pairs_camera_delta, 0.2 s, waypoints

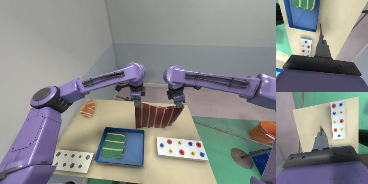R 230 73 517, 38 68 63, -6 69 -72, 2. L -5 67 537, 3 72 69, 8 -69 72, 2. Base. Head 3 44. Camera 1536, 0 -72 -70

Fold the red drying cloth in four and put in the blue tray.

R: position x=-1 y=+4 z=+2 rotation rx=-0.2 ry=+0.6 rz=+1.0 grip=-2 | L: position x=-1 y=+0 z=+0 rotation rx=+0.0 ry=-0.2 rz=+0.8 grip=-2 | base forward=+0 left=+0 turn_left=-0.1
